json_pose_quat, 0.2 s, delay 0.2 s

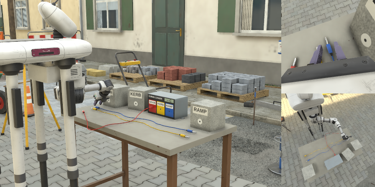R 746 478 839, 8 69 -72, 99 -11 0, 36. Base. Camera -765 -1611 1440, 67 72 -20, 73 -68 -1
{"arm": {"position": [0.746, 0.478, 0.839], "rotation": [0.249, -0.691, -0.618, -0.281], "gripper": 0.036}, "base": [0.000, 0.000, 0.000]}

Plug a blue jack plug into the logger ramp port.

{"arm": {"position": [0.745, 0.479, 0.836], "rotation": [0.250, -0.689, -0.619, -0.281]}}
